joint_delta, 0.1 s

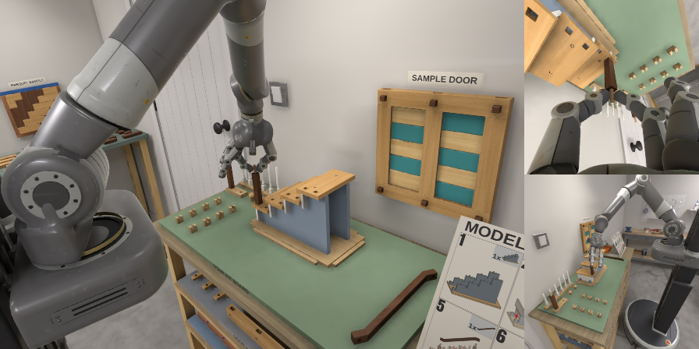R joints 13 43 52 111 -47 33 -96, 538 330 238, 11 34 -93, -84 54 9, 6, tips 0 -15 175, 30 96 176, 0 14 178, -30 100 174. Torso joints 881. Base. Camera 93 -557 647, 43 81 -41, 86 -50 -11

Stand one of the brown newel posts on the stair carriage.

R515487521498511522484506t500496500i500499500m500503500r500500500 B500500500
